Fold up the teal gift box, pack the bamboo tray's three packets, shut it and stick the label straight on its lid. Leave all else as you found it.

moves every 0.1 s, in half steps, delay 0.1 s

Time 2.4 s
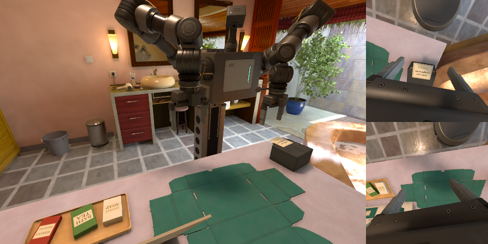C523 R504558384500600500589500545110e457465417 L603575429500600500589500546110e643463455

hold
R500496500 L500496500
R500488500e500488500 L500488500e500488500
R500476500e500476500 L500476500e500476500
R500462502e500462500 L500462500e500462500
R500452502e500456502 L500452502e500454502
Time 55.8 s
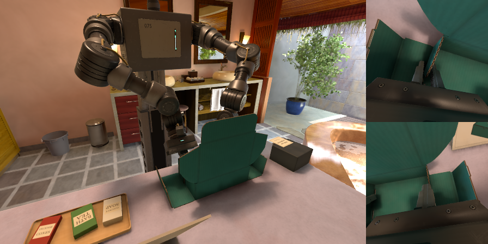C523 R504595363529576442410500456000e437505375 L556609384520590460411500455017e573505446

hold
L502522500496498499496
hold
L502522500496500499497
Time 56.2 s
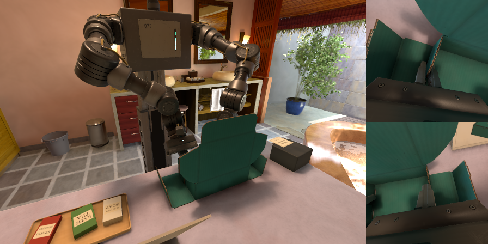C523 R504595363529576442410500456000e437505375 L556609384520590461411499454008e573505446

L502522500495500497500
L504522499495500497497
hold
hold
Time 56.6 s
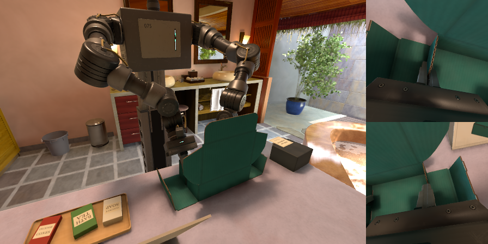C523 R504596363529576442410500456000e437505375 L555609384520590461411500454003e573505446

R498470502504500501540e497478490 L504516499495500497505
R491444507508498501540 L504512499
R482446503516496502540 L504510499
R471474498527496504540
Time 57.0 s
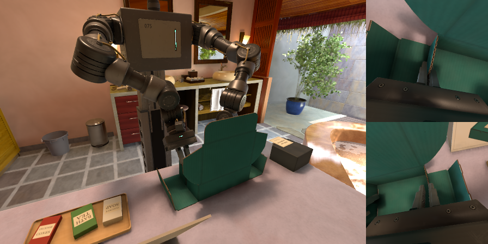C523 R502589364529579446411502455025e434500372 L555609384520590461411500454003e573505446

R467490493535494505540
R467498493539494504540
R466498491539494502540
R467498493539494502540
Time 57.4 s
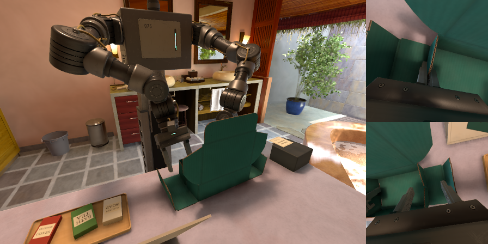C523 R496587363528589465412510453075e426495369 L555609384520590461411500454003e573505446

R467496493539492504527
R469496492535492505500
R481498495525496502500
hold
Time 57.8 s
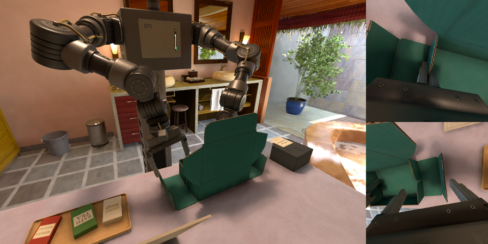C523 R490586362527596489414519453109e417492367 L555609384520590461411500454003e573505446

R500502500
hold
hold
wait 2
R504504499
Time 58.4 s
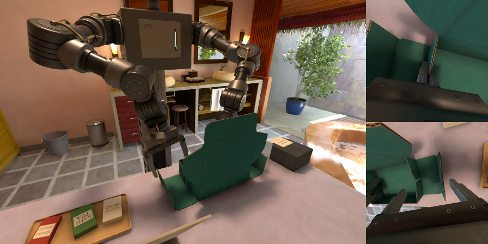C523 R489586362527596491414520454109e416491367 L555609384520590461411500454003e573505446

hold
hold
hold
R504530499500498498500
